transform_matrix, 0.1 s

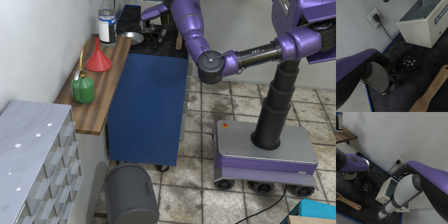R 760 -195 1225, 0 0 -100, 100 0 0, 168, tips 26 -19 216, 37 182 218, 7 183 219, -22 184 213, -49 181 180. L 813 10 986, 0 0 -100, -94 34 0, 35, tips 26 -51 218, 42 -113 219, 11 -112 220, -17 -70 116, -37 -69 104. Camera 663 1756 1858, 2 -78 -63, -100 -7 6
right matrix: 0.001 1.000 -0.001 0.760 1.000 -0.001 -0.002 -0.195 -0.002 -0.001 -1.000 1.225; gripper: 0.168; thumb: 0.026 -0.019 0.216; index: 0.037 0.182 0.218; middle: 0.007 0.183 0.219; ring: -0.022 0.184 0.213; little: -0.049 0.181 0.180
left matrix: -0.341 -0.940 -0.003 0.813 -0.940 0.341 0.000 0.010 0.001 0.003 -1.000 0.986; gripper: 0.035; thumb: 0.026 -0.051 0.218; index: 0.042 -0.113 0.219; middle: 0.011 -0.112 0.220; ring: -0.017 -0.070 0.116; little: -0.037 -0.069 0.104

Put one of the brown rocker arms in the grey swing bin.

right matrix: 0.001 1.000 0.001 0.760 1.000 -0.001 -0.001 -0.195 -0.001 0.001 -1.000 1.225; thumb: 0.026 -0.018 0.216
left matrix: -0.341 -0.940 -0.001 0.813 -0.940 0.341 0.000 0.010 0.000 0.001 -1.000 0.986; gripper: 0.033; thumb: 0.026 -0.053 0.218; index: 0.041 -0.111 0.219; middle: 0.011 -0.110 0.220; ring: -0.017 -0.070 0.115
